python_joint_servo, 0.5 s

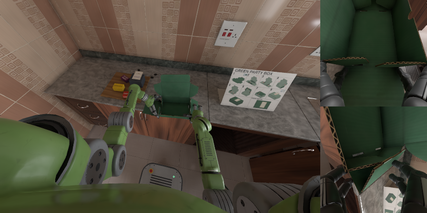R joints -10 -50 79 63 2 -52 29, 550 -152 954, 75 -2 -67, 67 0 75, 91, tips 18 -57 146, 18 50 146, -18 46 147, -18 -46 146. L joints 12 12 51 14 80 -106 17, 568 111 908, 3 -73 -68, -100 -3 -1, 126, tips 18 100 127, 18 -101 129, -18 -70 145, -18 65 146. Torso joints 803. Base. Head 12 56. Camera 99 15 1638, 55 12 -83, 21 -98 0
right.servo_j([-0.173, -0.879, 1.374, 1.099, 0.028, -0.900, 0.508])
right.gripper.move(0.091)
right.move_thumb(0.018, -0.057, 0.146)
right.move_index(0.018, 0.050, 0.146)
right.move_middle(-0.018, 0.046, 0.147)
right.move_ring(-0.018, -0.046, 0.146)
left.servo_j([0.202, 0.208, 0.899, 0.237, 1.402, -1.856, 0.296])
left.gripper.move(0.126)
left.move_thumb(0.018, 0.100, 0.127)
left.move_index(0.018, -0.101, 0.129)
left.move_middle(-0.018, -0.070, 0.145)
left.move_ring(-0.018, 0.065, 0.146)
torso.move(0.803)
base.move(0.000, 0.000, 0.000)
head.move(0.211, 0.979)

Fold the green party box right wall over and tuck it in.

right.servo_j([-0.183, -0.856, 1.368, 1.079, 0.026, -0.902, 0.523])
right.gripper.move(0.077)
right.move_thumb(0.018, -0.049, 0.147)
right.move_index(0.018, 0.045, 0.146)
right.move_middle(-0.018, 0.045, 0.147)
right.move_ring(-0.018, -0.044, 0.147)
left.servo_j([0.183, 0.247, 0.856, 0.220, 1.378, -1.868, 0.284])
left.move_thumb(0.018, 0.100, 0.128)
left.move_index(0.018, -0.098, 0.131)
left.move_middle(-0.018, -0.064, 0.147)
left.move_ring(-0.018, 0.061, 0.147)
head.move(0.208, 0.979)
